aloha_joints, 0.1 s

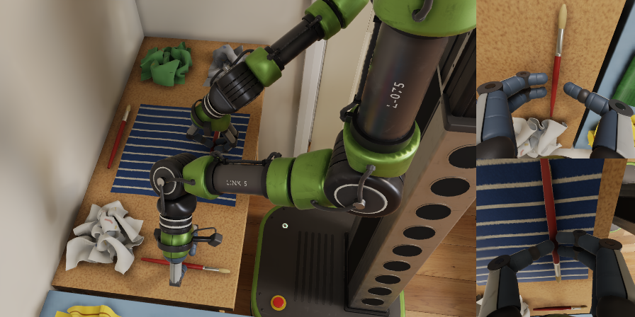R joints -39 -14 83 -37 -43 -118, 347 -60 791, 0 1 -100, -100 1 0, 3, tips 0 -11 129, 12 9 131, -12 9 131. L joints -11 -9 78 -40 -81 -69, 360 238 787, -1 1 -100, 1 100 1, 22, tips 0 20 129, 12 -19 131, -12 -19 131. Torso joints 803. Base. Camera 173 586 1697, 10 -56 -82, -99 -14 -3
[-0.192, -0.154, 1.353, -0.700, -1.407, -1.199, 0.17, 0.000, 0.020, 0.129, 0.012, -0.019, 0.131, -0.012, -0.019, 0.131, -0.687, -0.240, 1.445, -0.648, -0.745, -2.057, 0.02, 0.000, -0.011, 0.129, 0.012, 0.009, 0.131, -0.012, 0.009, 0.131, 0.803, 0.000, 0.000, 0.000]

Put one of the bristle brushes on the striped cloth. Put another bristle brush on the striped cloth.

[-0.190, -0.139, 1.299, -0.706, -1.365, -1.176, 0.17, 0.000, 0.020, 0.129, 0.012, -0.019, 0.131, -0.012, -0.020, 0.131, -0.709, -0.245, 1.418, -0.682, -0.738, -1.996, 0.00, 0.000, -0.007, 0.127, 0.012, 0.005, 0.129, -0.012, 0.005, 0.129, 0.803, 0.000, 0.000, 0.000]
